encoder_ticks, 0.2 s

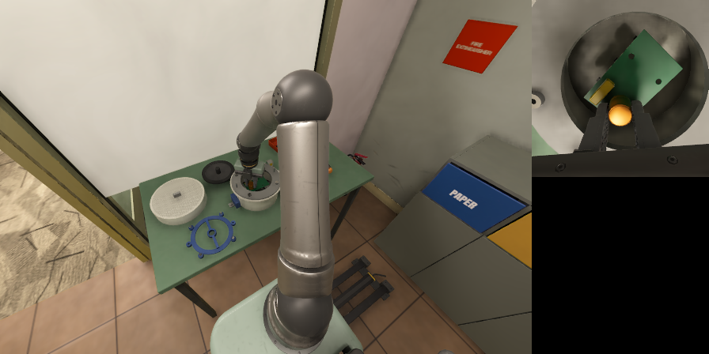R joints 30 31 20 111 -16 40 43, 506 -112 95, 0 0 -100, -69 -73 0, 24. Torso joints 512. Base. Camera 2 110 723, 59 -34 -73, -50 -86 0
2385,2403,2275,3310,1870,2508,2537,24,512,0,0,2048

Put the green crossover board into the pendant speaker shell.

2370,2433,2257,3318,1855,2467,2549,0,512,0,0,2048
